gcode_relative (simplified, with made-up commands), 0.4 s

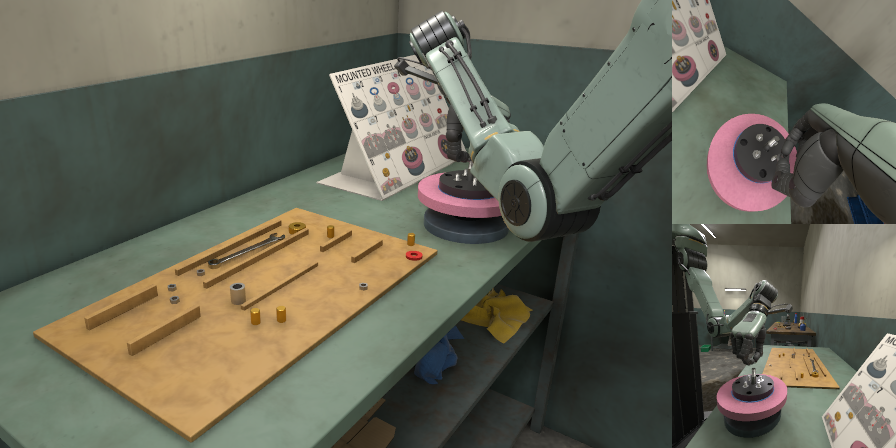R 613 -250 148, 0 0 -100, -3 -100 0, 1, tips 22 41 129, 25 68 131, 8 53 81, -13 50 72. Base. Camera -116 556 493, 75 -52 -41, -57 -83 0

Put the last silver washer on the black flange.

G91 G1 X-3.2 Y-16.7 Z-14.1 A0.2 B0.2 C-5.1 S0.5
